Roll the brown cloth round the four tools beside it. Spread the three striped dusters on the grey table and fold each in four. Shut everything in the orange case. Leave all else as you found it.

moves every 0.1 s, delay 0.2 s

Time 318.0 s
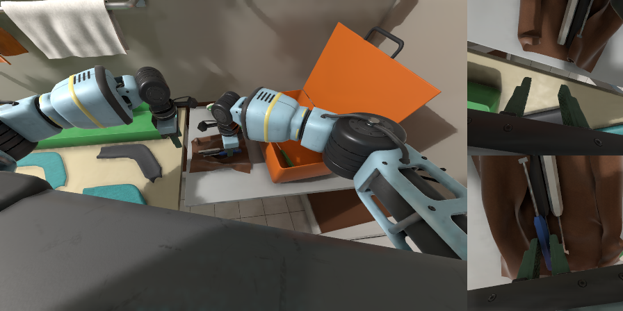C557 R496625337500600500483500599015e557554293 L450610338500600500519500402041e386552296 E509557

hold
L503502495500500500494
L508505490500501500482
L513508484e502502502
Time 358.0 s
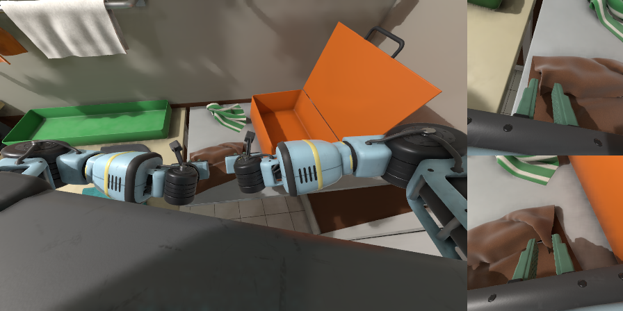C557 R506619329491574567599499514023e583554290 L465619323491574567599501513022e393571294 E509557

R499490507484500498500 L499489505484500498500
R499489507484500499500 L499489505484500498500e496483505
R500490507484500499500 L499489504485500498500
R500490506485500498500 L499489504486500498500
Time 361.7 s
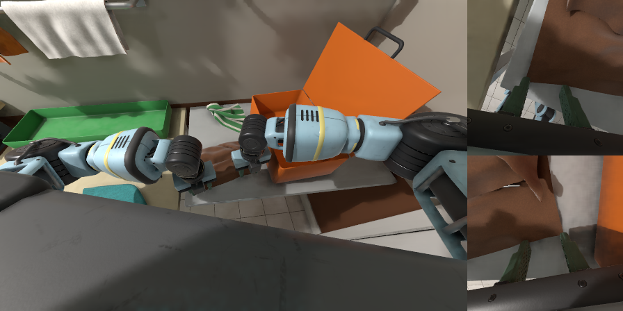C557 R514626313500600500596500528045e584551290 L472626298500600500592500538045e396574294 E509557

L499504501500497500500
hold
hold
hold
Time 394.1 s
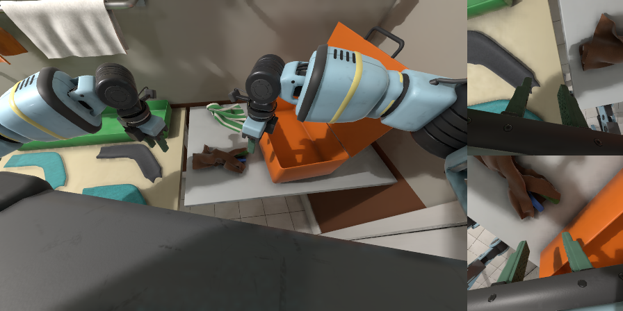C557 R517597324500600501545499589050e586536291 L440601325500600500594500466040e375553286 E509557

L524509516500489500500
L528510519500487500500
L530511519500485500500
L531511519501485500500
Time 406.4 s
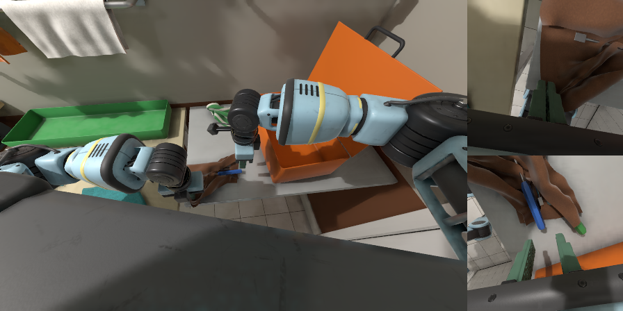C557 R507613316500600500495500600033e578545292 L465624291500600500599500513002e388572290 E509557

R499506498
hold
R500500500
hold
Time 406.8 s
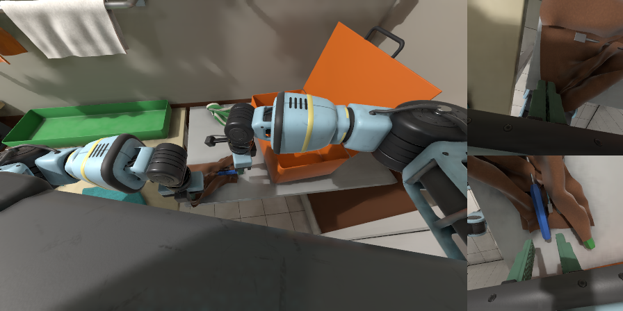C557 R506618314500600500487500599033e577547292 L465624291500600500599500513002e389572290 E509557

R500500500500500500497
R500502500500500500497
R501504500
R502507501500500500497
R502510501500500500496
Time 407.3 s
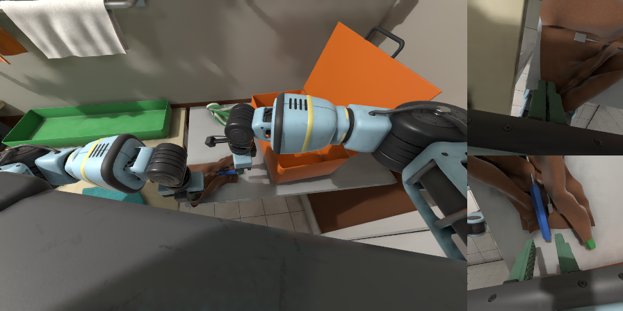C557 R506619314500600500487500599030e577548292 L465624291500600500599500513002e389572290 E509557

R502511500
R501509500
R501508500
R500506500
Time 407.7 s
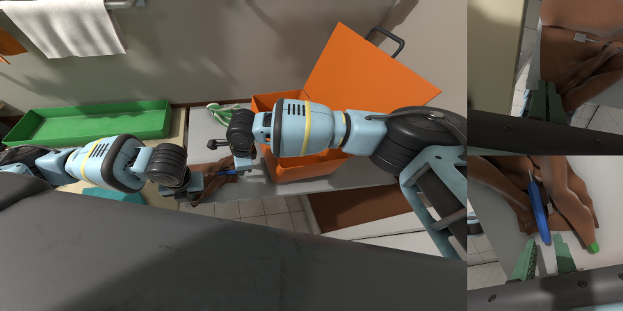C557 R507623315500600500487500599026e577550292 L465624291500600500599500513002e388572290 E509557

R500505500
R500503500
R500502500
hold
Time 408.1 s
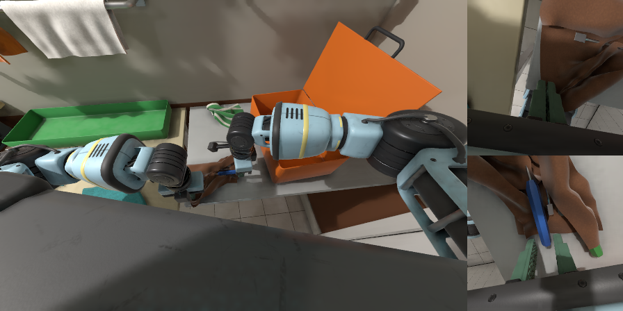C557 R507625315500600500487500599026e577551292 L465624291500600500599500513002e389572290 E509557

hold
hold
R500500500500500500474
hold
hold
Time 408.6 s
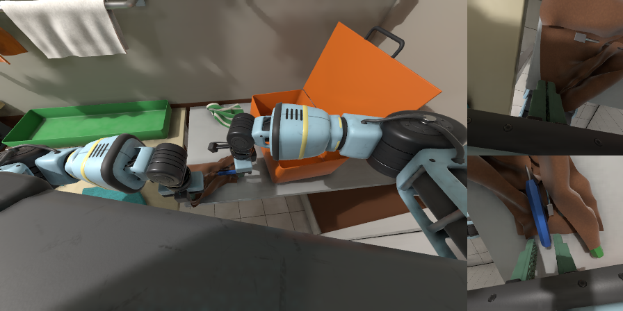C557 R507625315500600500487500599019e577551292 L465624291500600500599500513002e388572290 E509557

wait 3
R500498500
R500496500
R501495500
R502494500
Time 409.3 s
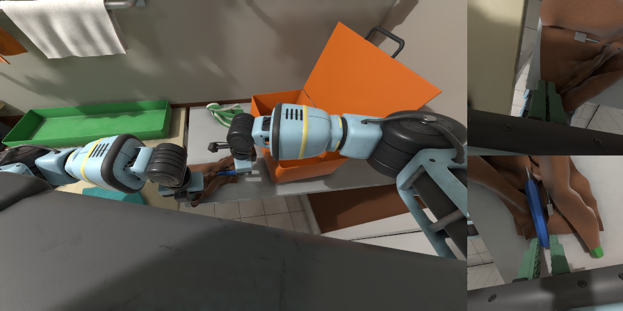C557 R507625315500600500487500599015e577551292 L465624291500600500599500513002e388572290 E509557

R502493500
R503493500
R505494501
R506496501
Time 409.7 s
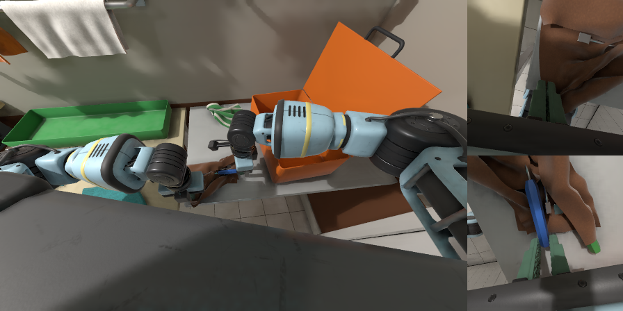C557 R507622315500600500487500599015e578550292 L465624291500600500599500513002e388572290 E509557

R507497501
R507496501
R507496501
R506497501
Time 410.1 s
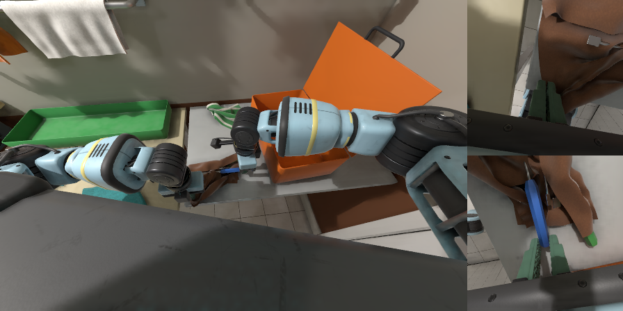C557 R510620315500600500487500599015e581549291 L465624291500600500599500513002e388572290 E509557

R505498501e504495500
R504498501
hold
hold
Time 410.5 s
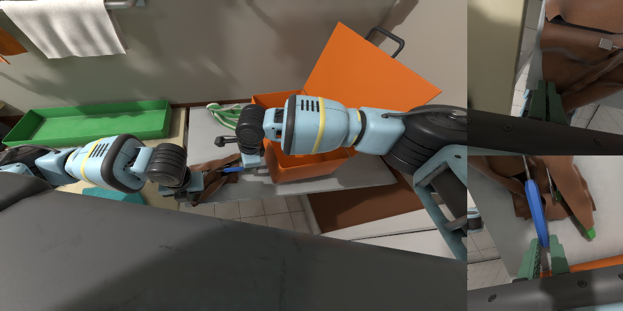C557 R512619315500600500487500599015e583547291 L465624291500600500599500513002e388572290 E509557

hold
hold
hold
hold
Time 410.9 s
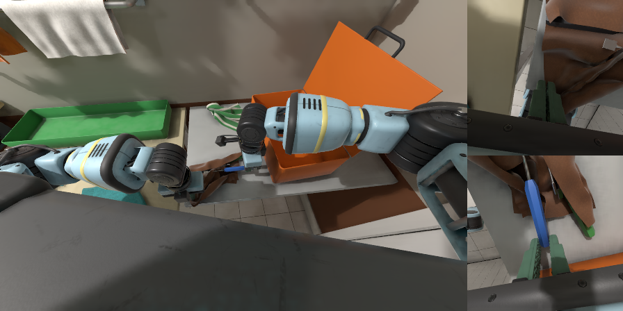C557 R513619315500600500487500599015e583547291 L465624291500600500599500513002e388572290 E509557

hold
hold
hold
hold
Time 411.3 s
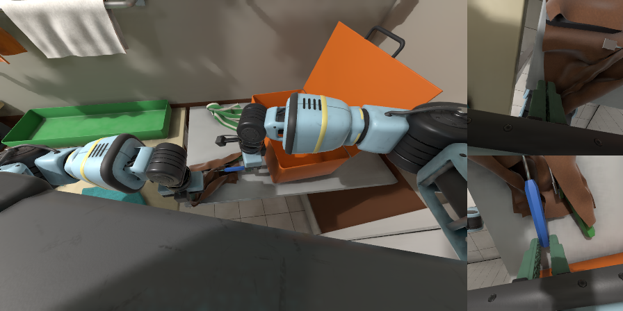C557 R513619315500600500487500599015e583547291 L465624291500600500599500513002e388572290 E509557

hold
hold
hold
hold
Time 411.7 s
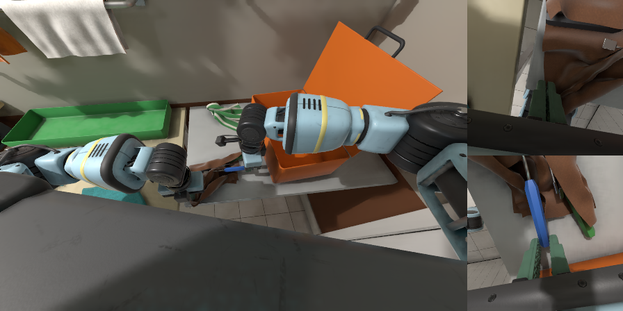C557 R513619315500600500487500599015e583547291 L465624291500600500599500513002e388572290 E509557

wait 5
R501499500
R503499500
R505499501
R506500501
R506500501
R505499501
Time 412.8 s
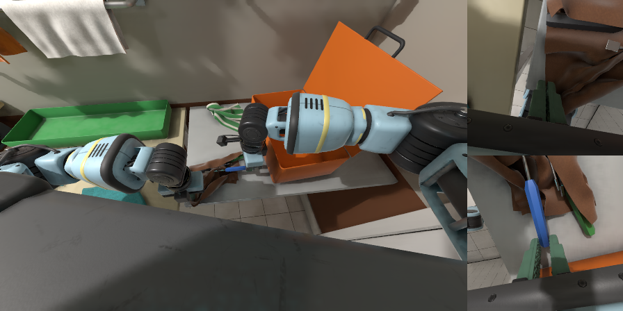C557 R514619316500600500487500599015e585547290 L465624291500600500599500513002e388572290 E509557

R505499501
R506499501
R506500501
R506500501
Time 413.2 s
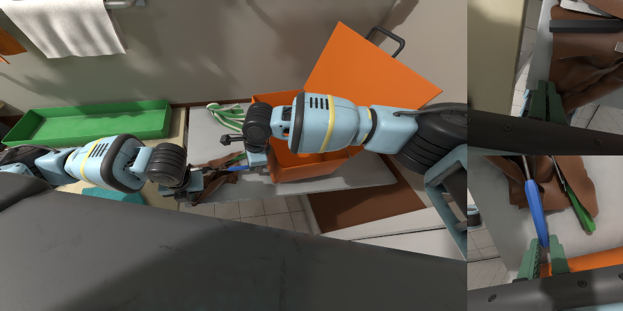C557 R517618316500600500487500599015e587546290 L465624291500600500599500513002e389572290 E509557

R506499501
R506499501
R506499501
R506500501
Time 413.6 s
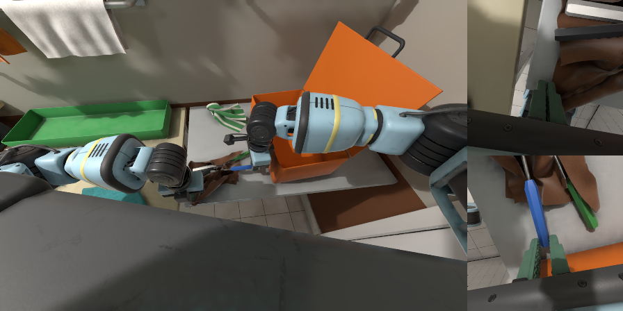C557 R519618316500600500487500599015e589546289 L465624291500600500599500513002e388572290 E509557

R506499501
R506499501
R506499501
R505500501
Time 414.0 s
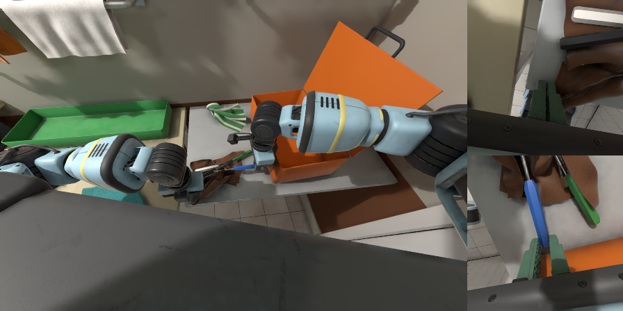C557 R522618317500600500487500599015e591546288 L465624291500600500599500513002e388572290 E509557

R504500501
R502500501
hold
hold
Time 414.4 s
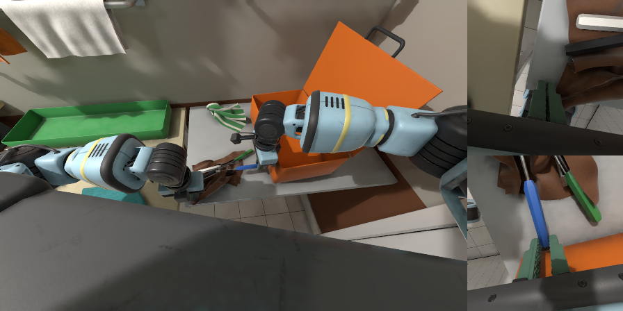C557 R523618317500600500487500599015e592546288 L465624291500600500599500513002e388572290 E509557

hold
hold
hold
hold
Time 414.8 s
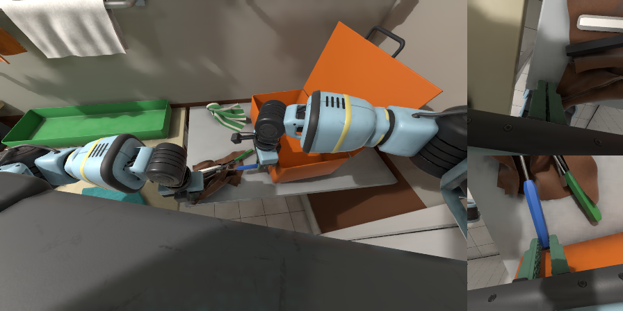C557 R523618317500600500487500599015e592546288 L465624291500600500599500513002e389572290 E509557

hold
hold
hold
hold
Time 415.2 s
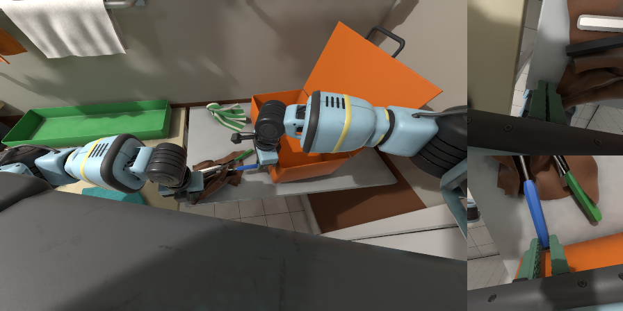C557 R523618317500600500487500599015e592546288 L465624291500600500599500513002e389572290 E509557

hold
R500499501500500500500
R500499503500498500500 L499500499
R499499505500496500500 L499500500
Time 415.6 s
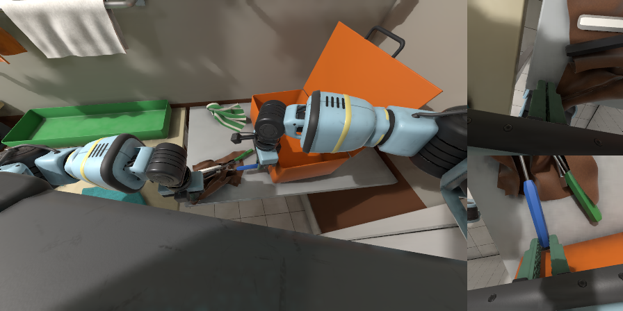C557 R523618317500600500487500599015e592546288 L465624291500600500599500513002e389572290 E509557

R499499505500495500500 L499499500
R499499505501495500500 L499499500
R499498506501495500500 L499499500
R498498506500495500500 L499499500499501500500
